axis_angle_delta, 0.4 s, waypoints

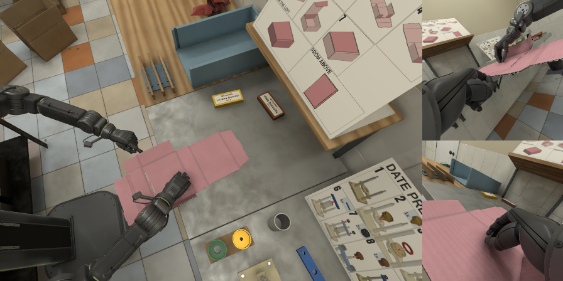R 655 -31 836, 12 44 -89, 84 44 32, 2, tips 14 33 104, 18 48 105, 4 48 105, -10 48 102, -23 50 91. L 517 133 801, 27 -50 -82, -78 39 -49, 0, tips 27 -68 78, 17 -87 105, 5 -27 62, -7 -22 60, -14 -26 77. Base. Camera 724 -269 1641, 11 39 -92, 95 -31 -2

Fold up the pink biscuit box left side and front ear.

right position: -0.1 0.0 -1.3; rotation: -0.04 1.00 0.08 1.0; gripper: 1.9; thumb: -0.5 -1.7 0.3; index: 0.0 0.0 0.0; middle: 0.0 0.0 0.0; ring: 0.0 0.3 0.1; little: 0.0 0.0 0.1
left position: 2.1 -3.5 3.8; rotation: 0.24 0.18 0.95 13.5; thumb: 0.0 0.0 0.0; index: 0.5 -0.7 -0.3; middle: 0.0 -0.4 -0.6; ring: -0.1 -0.5 -0.6; little: 0.3 0.1 -0.6
base: 0.0 0.0 0.0
